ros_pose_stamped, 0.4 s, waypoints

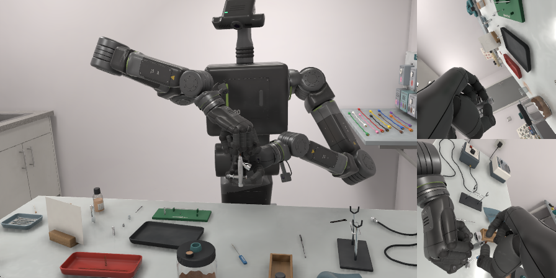R 442 -39 217, 4 4 -100, 50 87 6, 5, tips 17 32 106, 18 62 108, 7 43 74, -10 41 64, -21 40 59. L 446 -45 151, 91 -33 -24, 34 94 0, 0, tips 18 -35 106, 19 -54 108, 7 -45 63, -10 -43 56, -22 -42 51. Base. Camera 1378 -68 502, -97 -5 -24, -4 100 -4
right_pose: {position: {x: 0.4418, y: -0.0388, z: 0.2173}, orientation: {x: 0.258, y: 0.966, z: 0.027, w: 0.014}}
right_gripper: {position: 0.0053}
right_thumb: {thumb_x: 0.0173, thumb_y: 0.0323, thumb_z: 0.1061}
right_index: {index_x: 0.0179, index_y: 0.0618, index_z: 0.1081}
right_middle: {middle_x: 0.0065, middle_y: 0.0434, middle_z: 0.0739}
right_ring: {ring_x: -0.0098, ring_y: 0.0415, ring_z: 0.0645}
right_little: {little_x: -0.0213, little_y: 0.0400, little_z: 0.0586}
left_pose: {position: {x: 0.4461, y: -0.0450, z: 0.1511}, orientation: {x: 0.137, y: 0.777, z: -0.108, w: 0.605}}
left_gripper: {position: 0.0000}
left_thumb: {thumb_x: 0.0180, thumb_y: -0.0350, thumb_z: 0.1059}
left_index: {index_x: 0.0188, index_y: -0.0545, index_z: 0.1077}
left_middle: {middle_x: 0.0066, middle_y: -0.0453, middle_z: 0.0629}
left_ring: {ring_x: -0.0100, ring_y: -0.0427, ring_z: 0.0559}
left_little: {little_x: -0.0220, little_y: -0.0416, little_z: 0.0505}
base: {forward: 0.0000, left: 0.0000, turn_left: 0.000}

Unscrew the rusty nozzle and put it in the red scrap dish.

right_pose: {position: {x: 0.4409, y: -0.0398, z: 0.2177}, orientation: {x: 0.502, y: 0.865, z: 0.023, w: 0.020}}
right_gripper: {position: 0.0055}
right_thumb: {thumb_x: 0.0173, thumb_y: 0.0316, thumb_z: 0.1062}
right_index: {index_x: 0.0180, index_y: 0.0620, index_z: 0.1080}
right_middle: {middle_x: 0.0065, middle_y: 0.0435, middle_z: 0.0741}
right_ring: {ring_x: -0.0098, ring_y: 0.0405, ring_z: 0.0654}
right_little: {little_x: -0.0212, little_y: 0.0395, little_z: 0.0590}
left_pose: {position: {x: 0.4456, y: -0.0443, z: 0.1519}, orientation: {x: 0.137, y: 0.777, z: -0.108, w: 0.605}}
left_thumb: {thumb_x: 0.0204, thumb_y: -0.0550, thumb_z: 0.0949}
left_index: {index_x: 0.0240, index_y: -0.0344, index_z: 0.0899}
left_middle: {middle_x: 0.0066, middle_y: -0.0454, middle_z: 0.0630}
left_ring: {ring_x: -0.0105, ring_y: -0.0422, ring_z: 0.0565}
left_little: {little_x: -0.0215, little_y: -0.0416, little_z: 0.0509}
